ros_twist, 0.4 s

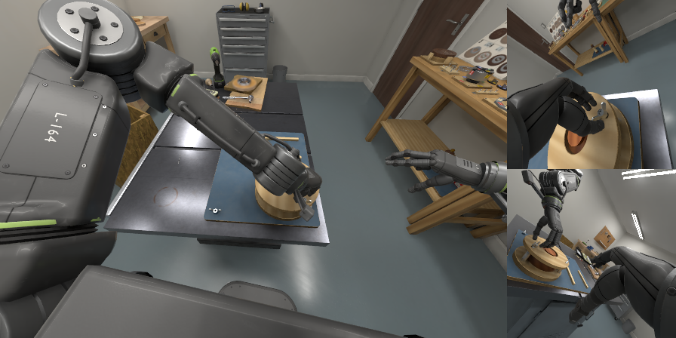R 441 -303 181, 24 53 -82, 35 74 58, 81, tips 12 -11 103, 20 89 104, 5 90 106, -9 34 56, -18 33 50. L 379 -78 117, 3 -1 -100, -69 72 -3, 27, tips 13 -20 105, 17 -59 105, 3 -59 105, -10 -60 102, -23 -61 92. Base. Camera 128 12 516, 62 12 -78, 18 -98 0

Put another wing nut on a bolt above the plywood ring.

right_twist: {linear: {x: 0.000, y: 0.000, z: 0.000}, angular: {x: 0.00, y: 0.00, z: 0.00}}
right_gripper: {position: 0.080}
right_thumb: {thumb_x: 0.000, thumb_y: 0.000, thumb_z: 0.000}
right_index: {index_x: 0.000, index_y: 0.000, index_z: 0.000}
right_middle: {middle_x: 0.000, middle_y: 0.000, middle_z: 0.000}
right_ring: {ring_x: 0.000, ring_y: 0.000, ring_z: 0.000}
right_little: {little_x: 0.000, little_y: 0.000, little_z: 0.000}
left_twist: {linear: {x: 0.155, y: 0.157, z: 0.031}, angular: {x: 0.00, y: 0.02, z: 1.15}}
left_gripper: {position: 0.028}
left_thumb: {thumb_x: 0.000, thumb_y: 0.000, thumb_z: 0.000}
left_index: {index_x: 0.000, index_y: 0.000, index_z: 0.000}
left_middle: {middle_x: 0.000, middle_y: 0.000, middle_z: 0.000}
left_ring: {ring_x: 0.000, ring_y: 0.000, ring_z: 0.000}
left_little: {little_x: 0.000, little_y: 0.000, little_z: 0.000}
cmd_vel: {linear: {x: 0.000, y: 0.000}, angular: {z: 0.000}}
